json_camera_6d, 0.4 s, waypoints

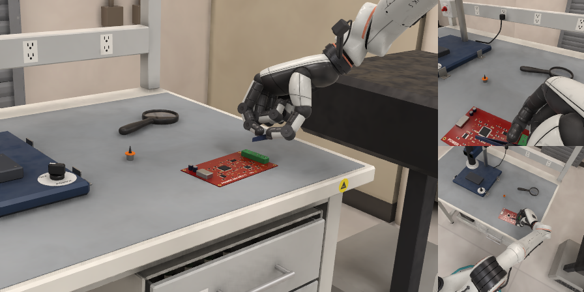R 82 -13 1178, -34 93 -14, -82 -23 52, 0, tips 24 52 154, 26 77 157, 9 63 92, -14 60 82, -31 58 75. Camera 428, 5 -94 -33
{"arm": {"position": [0.082, -0.013, 1.178], "rotation": [-0.454, -0.289, -0.843, -0.823, -0.226, 0.521], "gripper": 0.000, "thumb": [0.024, 0.052, 0.154], "index": [0.026, 0.077, 0.157], "middle": [0.009, 0.063, 0.092], "ring": [-0.014, 0.060, 0.082], "little": [-0.031, 0.058, 0.075]}}

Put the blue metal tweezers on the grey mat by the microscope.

{"arm": {"position": [0.013, 0.002, 1.107], "rotation": [-0.370, -0.480, -0.795, -0.824, -0.226, 0.520], "gripper": 0.000, "thumb": [0.025, 0.055, 0.153], "index": [0.027, 0.073, 0.155], "middle": [0.009, 0.063, 0.091], "ring": [-0.014, 0.061, 0.082], "little": [-0.031, 0.058, 0.074]}}
